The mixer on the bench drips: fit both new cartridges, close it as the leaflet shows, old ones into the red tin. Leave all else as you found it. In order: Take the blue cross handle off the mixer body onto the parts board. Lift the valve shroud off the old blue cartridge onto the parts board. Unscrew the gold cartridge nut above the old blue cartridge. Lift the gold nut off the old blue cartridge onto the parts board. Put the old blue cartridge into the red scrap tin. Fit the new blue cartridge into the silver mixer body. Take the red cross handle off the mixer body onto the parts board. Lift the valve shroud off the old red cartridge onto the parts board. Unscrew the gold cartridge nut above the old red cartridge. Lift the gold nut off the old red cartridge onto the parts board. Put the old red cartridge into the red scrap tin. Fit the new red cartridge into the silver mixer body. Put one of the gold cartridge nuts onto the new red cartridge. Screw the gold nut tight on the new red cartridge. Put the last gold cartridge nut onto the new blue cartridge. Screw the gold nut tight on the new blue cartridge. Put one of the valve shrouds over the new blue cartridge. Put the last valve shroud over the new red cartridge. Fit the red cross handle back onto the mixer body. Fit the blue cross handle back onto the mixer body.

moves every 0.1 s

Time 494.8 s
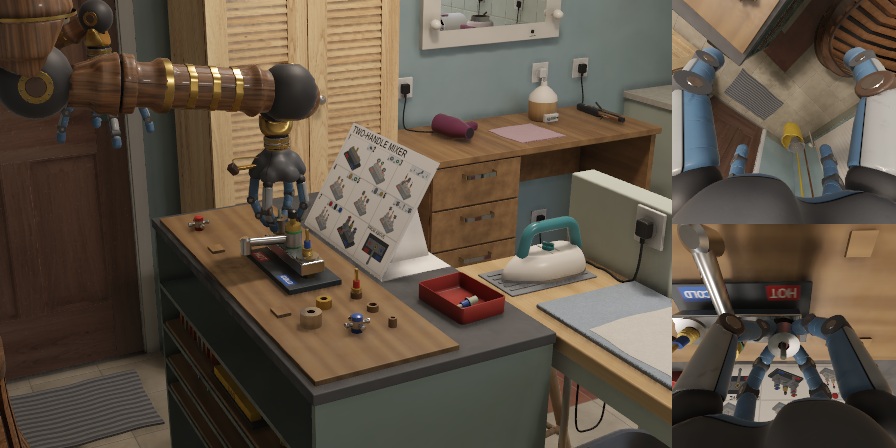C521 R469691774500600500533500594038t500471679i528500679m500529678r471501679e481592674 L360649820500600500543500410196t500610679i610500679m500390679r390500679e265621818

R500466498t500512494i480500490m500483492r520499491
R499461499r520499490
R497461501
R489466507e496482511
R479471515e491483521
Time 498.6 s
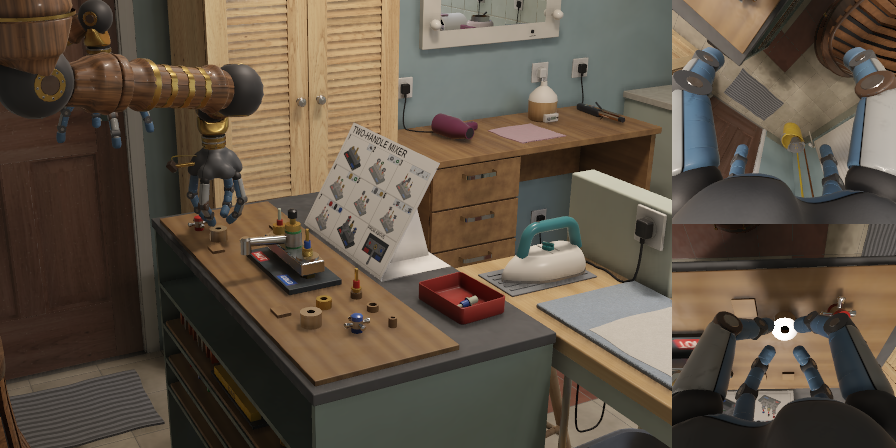C521 R429698806500600500535500594045t500468679i532500679m500533679r468500679e455598709 L360649820500600500543500410196t500610679i610500679m500390679r390500679e265621819

R514453487500520500500t500501500i499500500m500498500r502500500e518475488
R523458480500531501500e522480482
R530465474499540501500e524482476
R535475471499546501500e524488472
R536484470500548501500e523493471
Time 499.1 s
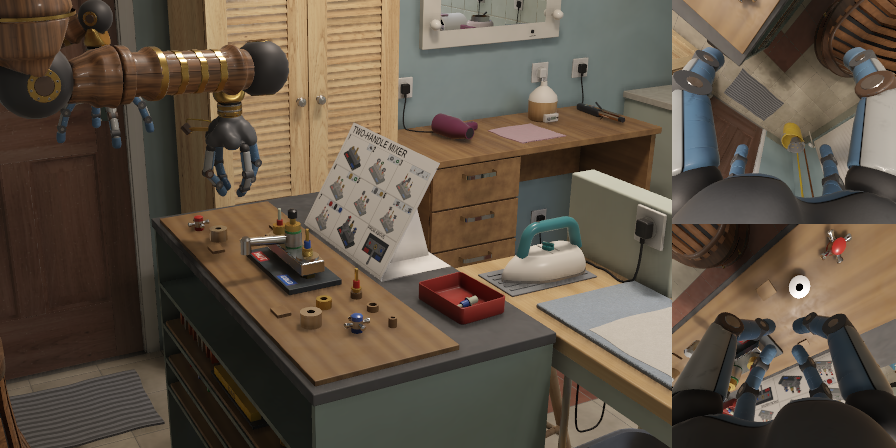C521 R443677795500600501584499554041t500470679i531500679m500531679r470500679e469586695 L360649820500600500543500410196t500610679i610500679m500390679r390500679e265621819

R536491469499549501500e521494470
R536494469499549500500e518497472
R535497470499548500500e516499473
R534501471500546500500e514501475
R528504476500538500500e511502478
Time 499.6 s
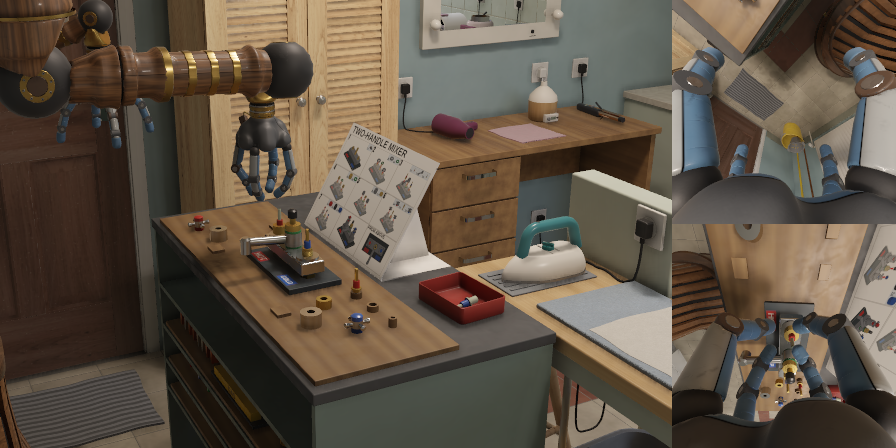C521 R463675779500600501593500464041t500470679i531500679m500531679r470500679e480584678 L360649820500600500543500410196t500610679i610500679m500390679r390500679e265621818

R521506481500529500500e507504485
R513512488499518500500e502509494
R505519494500507500500e499513500
R500528498500502500500e496517505
R500533499e495518506
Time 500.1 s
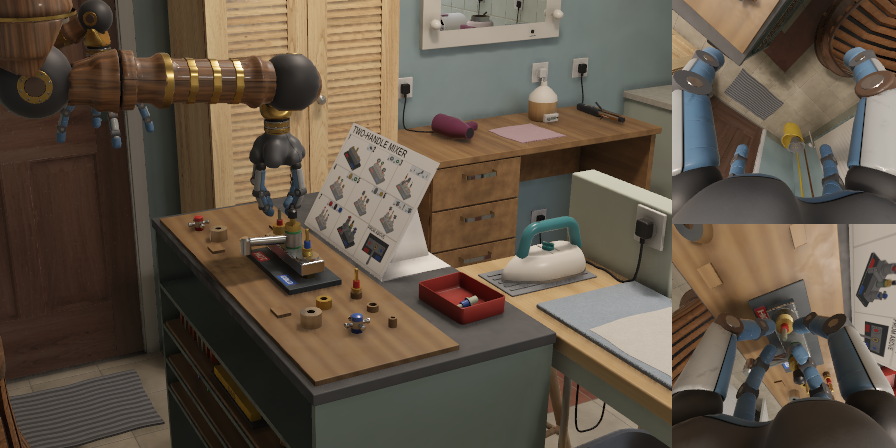C521 R470684774500600500578500437042t500470679i531500679m500531679r470500679e482589673 L360649820500600500543500410196t500610679i610500679m500390679r390500679e265621818

R500528498
R499519498
R499508499
R499502498
hold
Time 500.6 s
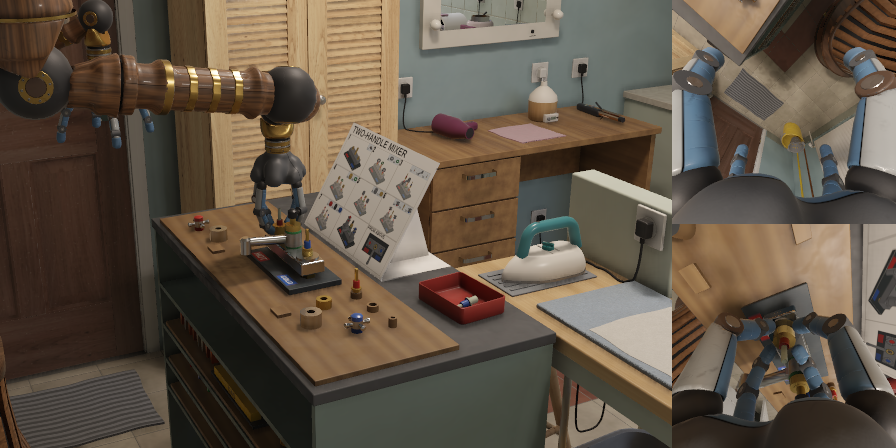C521 R470694774500600500578500437042t500470679i531500679m500531679r470500679e481594674 L360649820500600500543500410196t500610679i610500679m500390679r390500679e265621818

hold
Rt500502500i498500500m500499500r502500500
Rt500505500i494500500m500495500r506500500
Rt500505500
Rt500505500i494500500m500495500r506500500
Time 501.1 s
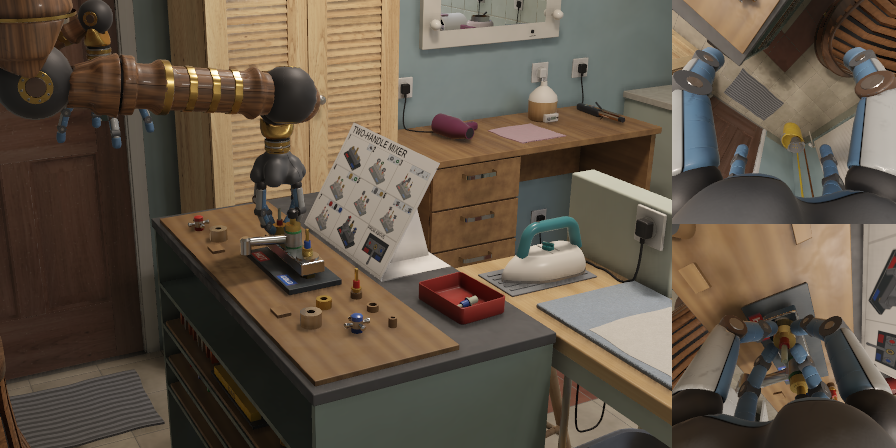C521 R470694774500600500578500438033t500474679i526500679m500527679r475500679e481594674 L360649820500600500543500410196t500610679i610500679m500390679r390500679e265621818

Rt500505500i494500500m500495500r506500500
Rt500501500i499500499m500495500r503500499
Rt500503498i493500497m500495498r506500497
Rt500509495i484500492m500487493r515500492
Rt500512493i480500490m500483490r518500490
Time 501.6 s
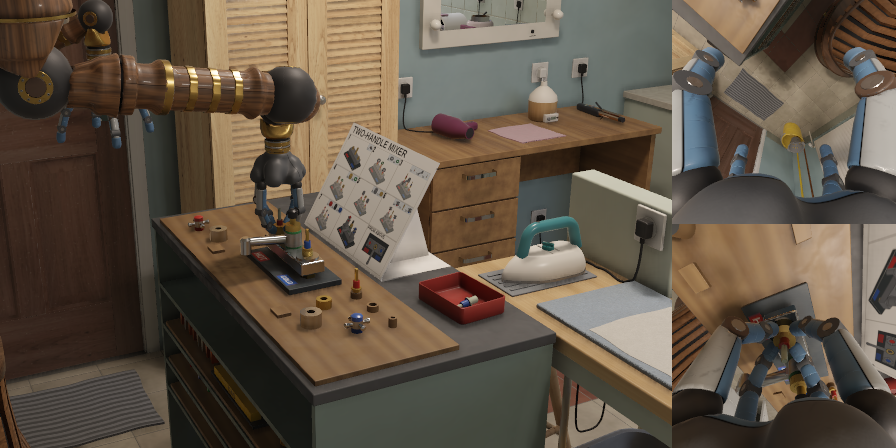C521 R470694774500600500578500437028t500476679i524500679m500524679r477500679e481594674 L360649820500600500543500410196t500610679i610500679m500390679r390500679e265621818

R499499499i482500490m500484491
R499499499500495500500t500512494i481500490m500483491r519500490
R499499499500489500500t500513494i479500489m500481490r520500489
R500499499500479500500t500511494i482500490m500484491r518500490
R500499499500467500500t500509496i484500492m500486493r515500492e499496502
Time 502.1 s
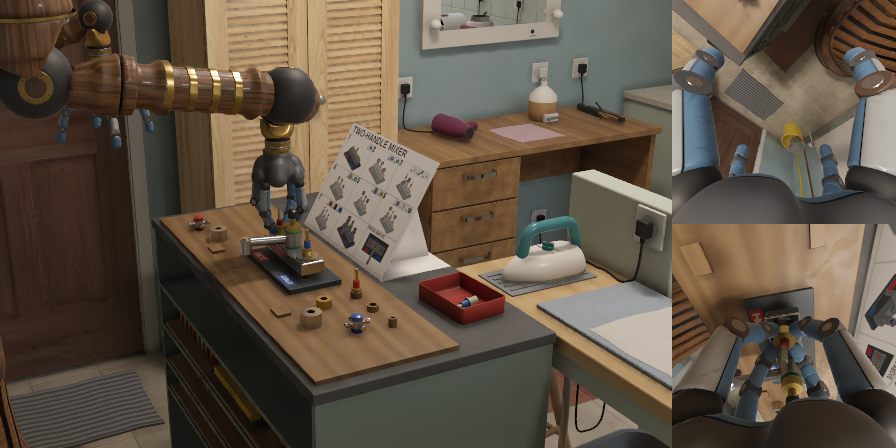C521 R470694774500600500591500459027t500477678i524500679m500524678r477500679e480594674 L360649820500600500543500410196t500610679i610500679m500390679r390500679e265621818

R499499499498461499500t500510495i483499491m500485492r517500491
R499499501492460498500t500511494i481499490m500483491r519500490
R499500502489459497500t500513493i479499489m500481490r520500489e484494532
R498500502489458498500m501480489r522500488
R499499501491458501500e487496523
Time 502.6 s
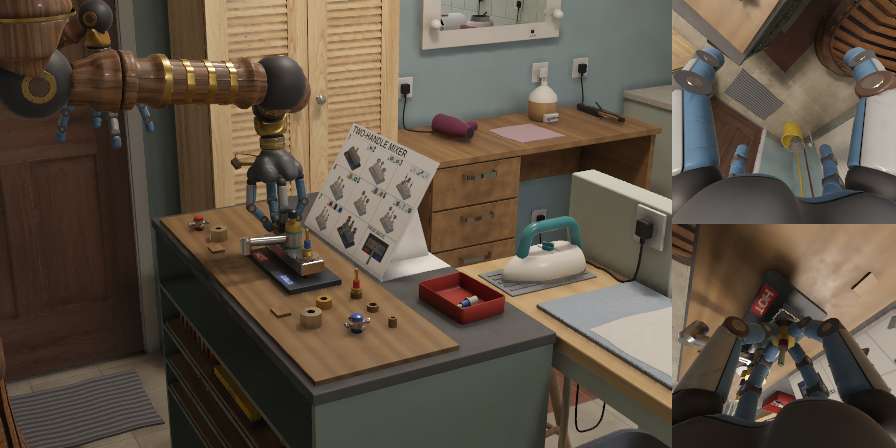C521 R469694774507599487593499537027t500477678i522500678m499524678r476500680e476591684 L360649820500600500543500410196t500610679i610500679m500390679r390500679e265621818

R499499500493457504500i481499490r523501487
R500500499495455506500r524501486e495500507
R500500499496455507500
R499499499496455506500t500514493i482500491m502482490e497500504
R499499499496455506500
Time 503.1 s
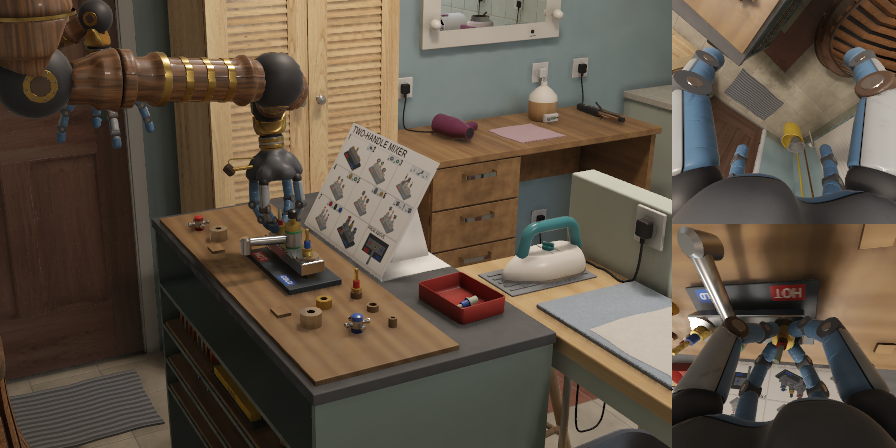C521 R470694775508599485531512594026t500476679i523498678m500522677r476499679e474590687 L360649820500600500543500410196t500610679i610500679m500390679r390500679e265621818

R499500499496455507500e497500505
R499500499496455507500i482502491m501484492
R499500499496455507500e497500504
R499500499496455507500t500515492i481502490m500485493r522501488
R499500499496455507500e497501504
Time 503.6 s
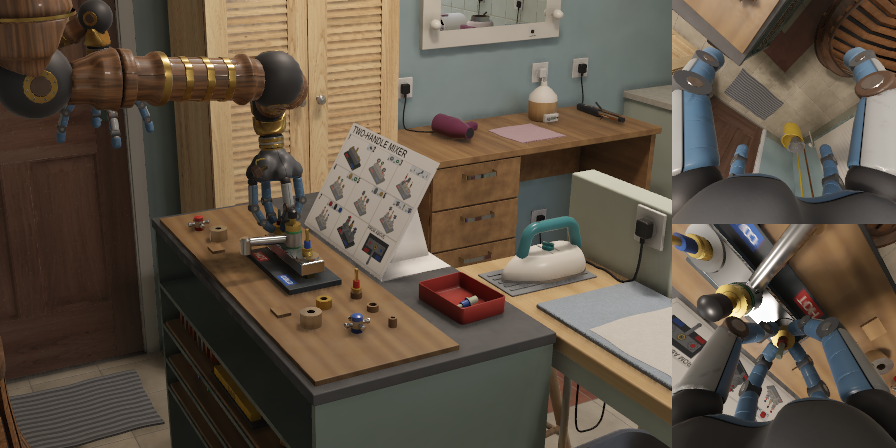C521 R470694775508599485446517582026t500476679i524498679m501522677r478499678e474589687 L360649820500600500543500410196t500610679i610500679m500390679r390500679e265621818

R499500498496456507500
R499500498496456507500i479502489m499485493r521500489e498501502
R499500499496455507500
R499500499496455507500e497500504
R499500498496455507500i478502487m497485492r519499490
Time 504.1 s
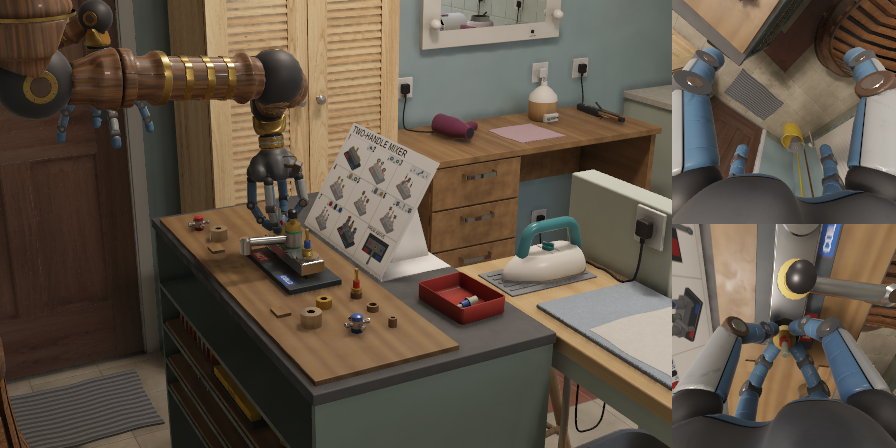C521 R470694775508599485401510510026t500477679i525499680m502523678r479500678e474589687 L360649820500600500543500410196t500610679i610500679m500390679r390500679e265621819

R499500498496455507500e497501505
R499501498496455507500
R499501498496455507500e497502505
R499501498496456507500m498482491r519497491
R499501498496457507500e497502505
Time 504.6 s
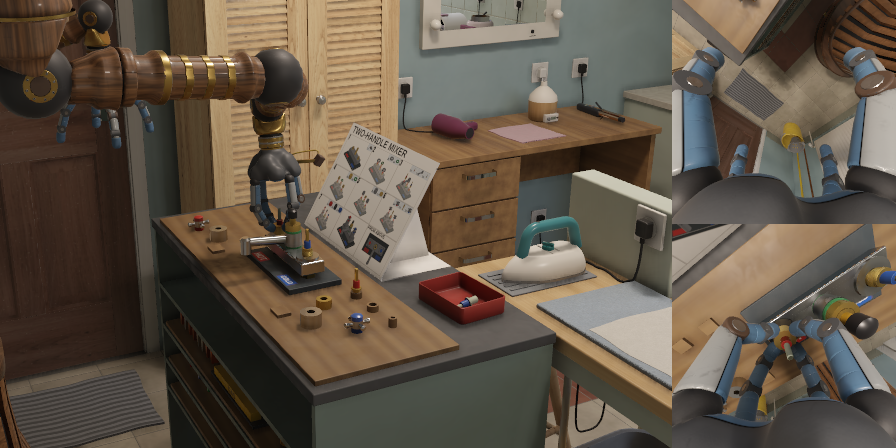C521 R470694775508599485429495430026t500478678i524500679m501524678r478501678e474589687 L360649820500600500543500410196t500610679i610500679m500390679r390500679e265621818

R499501498496460506500
R499501498497468505500
R499501498498479503500t500511494i480500489m499483491r517497491
R499501498499489502500t500505498i491500496m499492496r508499496
R499500498t500499500i500499500m501500500r501500500
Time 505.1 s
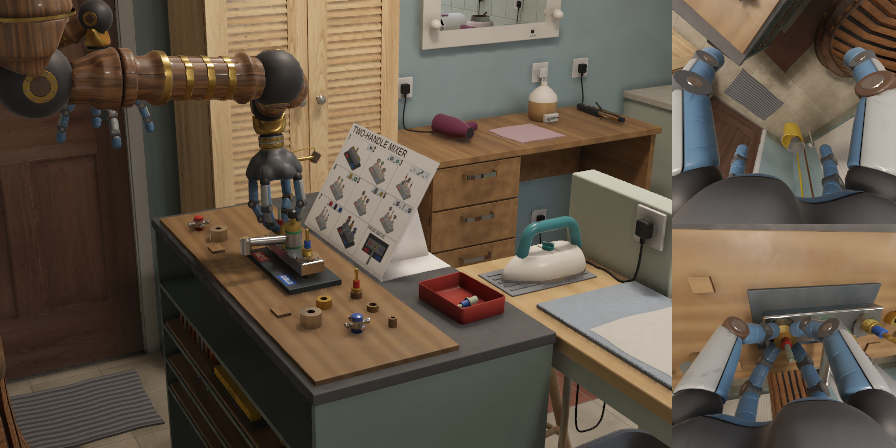C521 R470694775508599485467489406027t500478678i524501679m500525679r477501678e474589687 L360649820500600500543500410196t500610679i610500679m500390679r390500679e265621818

R499500498499500500500t500499500i501500500m500501500r499500500
Rt500498500i501500500m500501500r499500500e496499507
R500499499t500498499i502500499m500502499r498500499
Rt500497500i503500500m500504500r497500500
R499497499500505499500t500495501i505500499m500505500r494500500
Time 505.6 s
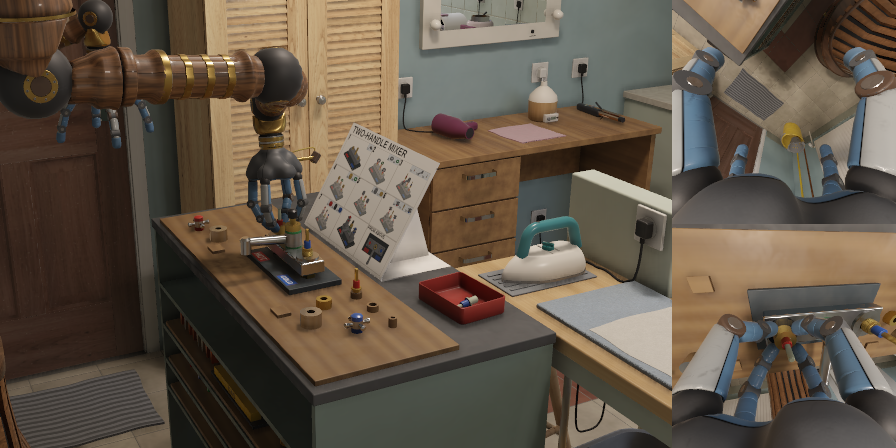C521 R469693775508598484465488407035t500474678i528501679m501528679r474501678e474588688 L360649820500600500543500410196t500610679i610500679m500390679r390500679e265621818

R499496499500511497500m499503500
R499495499500522495500t500497501i502499500
R499494499500533493500r498499500e493498511
R499496499502540492500t500499500e495497508
R500498499504543491500e497500505
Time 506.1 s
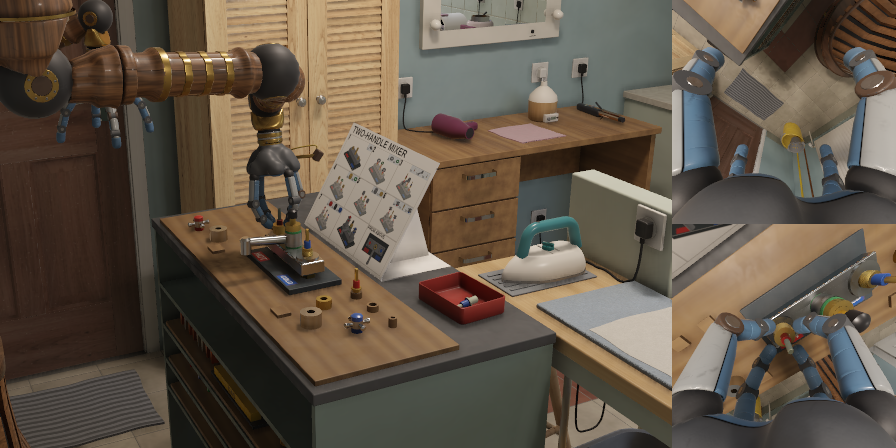C521 R469692775509598481419496441041t500470679i531500679m500530679r470500678e472587690 L360649820500600500543500410196t500610679i610500679m500390679r390500679e265621818

R500499498504544491500
R500498498504544491500e497503505
R499500498504544491500
R499499499505544491500e498501503
R499499499505545491500
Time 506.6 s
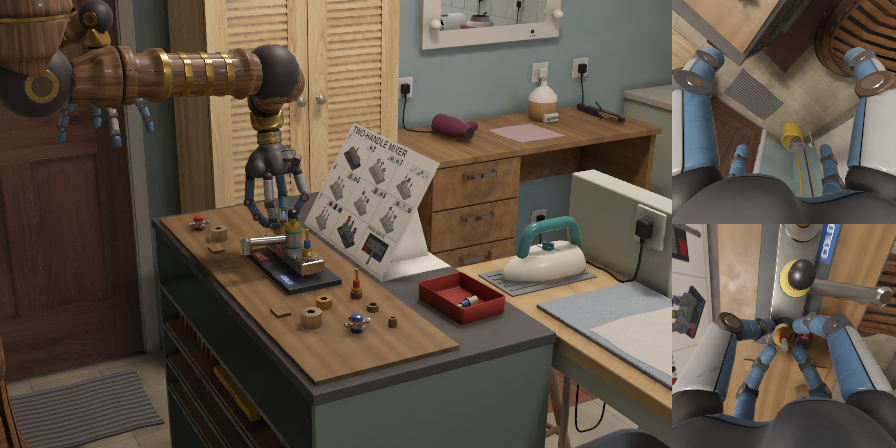C521 R469691775510598481404515523041t500470679i531500679m500530679r469500678e472587690 L360649820500600500543500410196t500610679i610500679m500390679r390500679e265621818

R500499499504545492500e497502504
R500499498504544492500
R500499498505544491500e498500504
R499499498505545491500
R499499499505545491500
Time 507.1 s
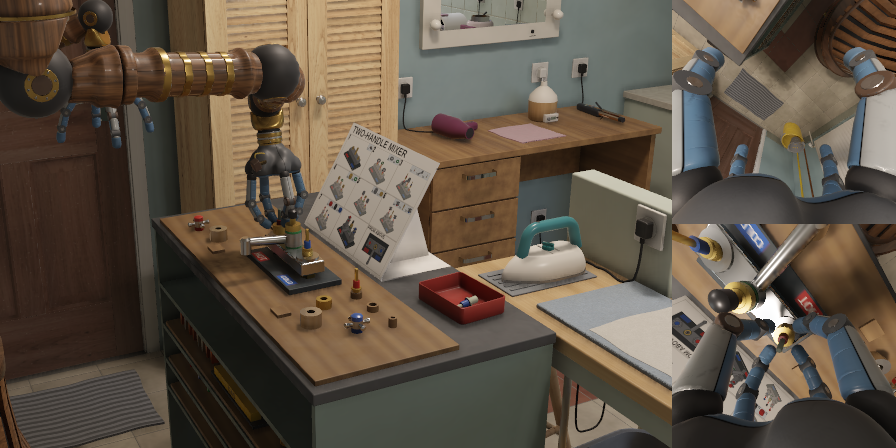C521 R469691775510598481460521589041t500470679i531500679m500530679r469500678e472587690 L360649820500600500543500410196t500610679i610500679m500390679r390500679e265621818

R499500499504544491500e497503503
R499499499504544492500
R500498499505544492500e498499504
R500499498505544491500
R499499498505544491500
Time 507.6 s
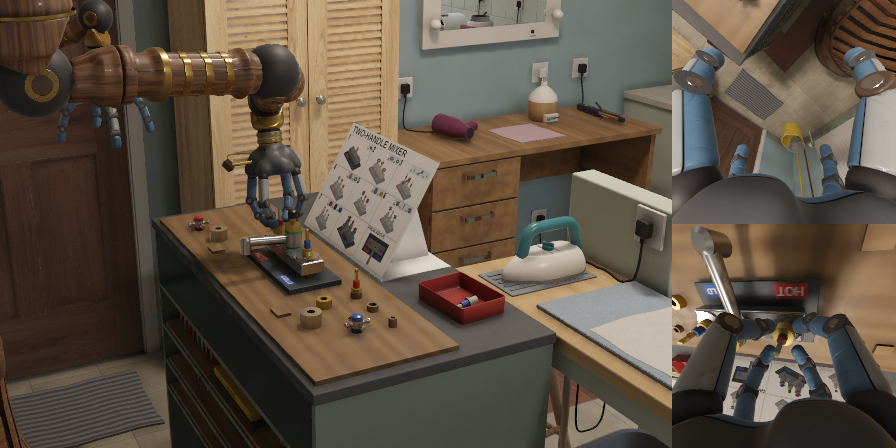C521 R469691775510598481545513588041t500470679i531500679m500530679r469500678e472587690 L360649820500600500543500410196t500610679i610500679m500390679r390500679e265621818

R499500498505545491500e498502503
R500499498504545492500
R500498499504544492500e498503502
R499499499505544491500e498502504
R499499499505544491500
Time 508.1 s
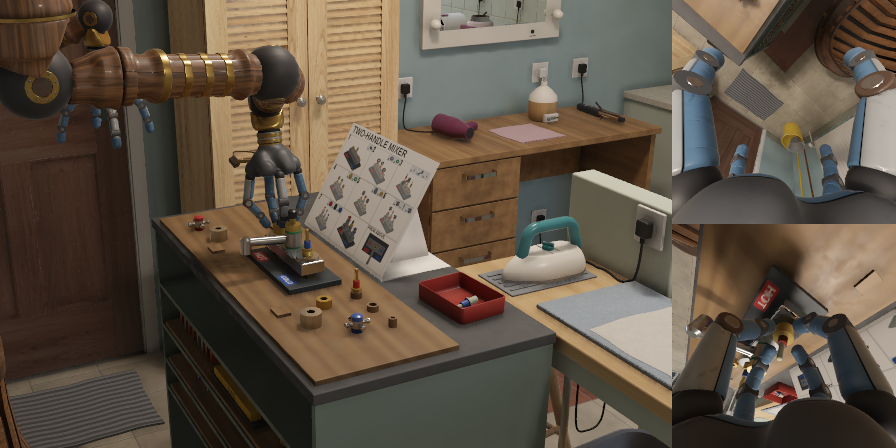C521 R469691775510598481597495522041t500470679i531500679m500530679r469500678e472587690 L360649820500600500543500410196t500610679i610500679m500390679r390500679e265621818

R500499498505545491500e498500503
R500500497505545491500
R499501498505543492500
R499504498505540493500e499505501
R500504498505533495500t500505500i494500499m500495500r504500500e500502501
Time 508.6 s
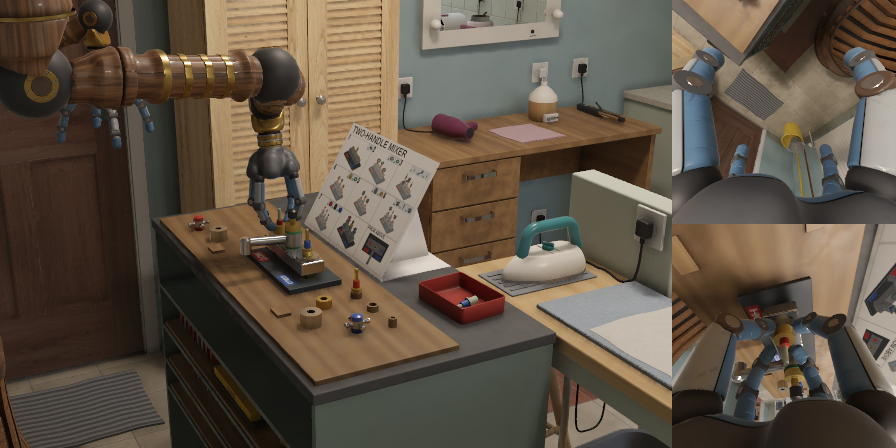C521 R469693775509598482581482444041t500470679i531500679m500530679r469500678e473588689 L360649820500600500543500410196t500610679i610500679m500390679r390500679e265621818

R500503498504522497500
R500502498502512498500t500505500i494500500m500495500r504500500
Rt500505500i495500500m500499500r504500500
Rt500505500i495500500r504500500
Rt500499500i499500500r504500500
Rt500503498i494500497m500493497r504500498
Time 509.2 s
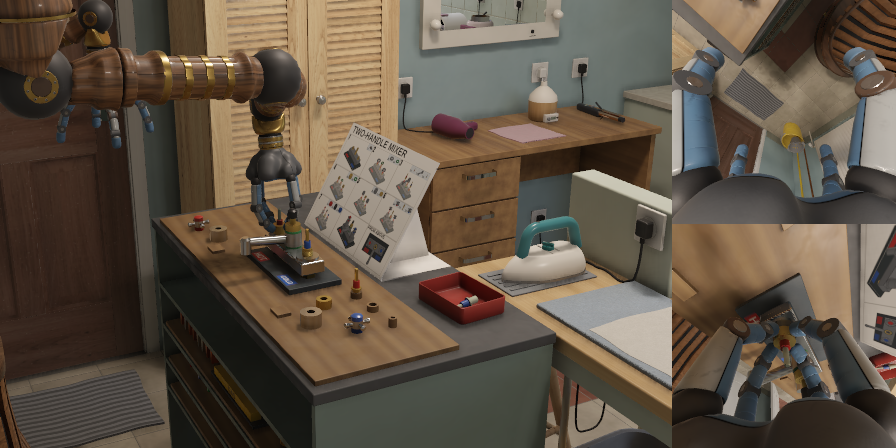C521 R469694775509598483570482431031t500476679i524500680m500528679r475500679e473589689 L360649820500600500543500410196t500610679i610500679m500390679r390500679e265621818

R500499498500496501500t500508495i487500493m500485493r511500494
R499499498500490502500t500509496i486500493r512500494
R499499498499480503500i488500494m501488494r511501494
R499499499497468505500t500507497m501489495r510501495e497500504
R499499499496460507500t500508496
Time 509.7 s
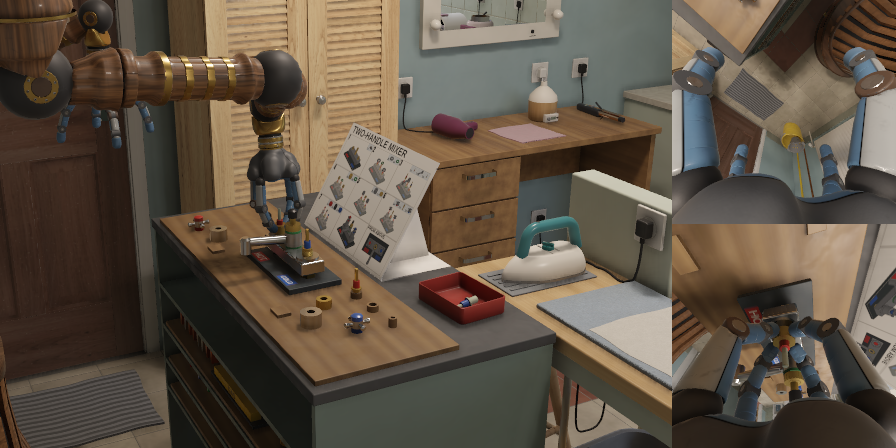C521 R470694775509598483589485457028t500477679i523500678m500525678r475500678e473589688 L360649820500600500543500410196t500610679i610500679m500390679r390500679e265621818

R499499498496457507500t500509496i487500494m501487494r512501494e497500505
R500499498496456508500t500510495i486500493m501485493r515501493
R500499498496455508500e498501503
R500499498496455508500m501486493r515501492
R500499499496456508500m501487494e497501505
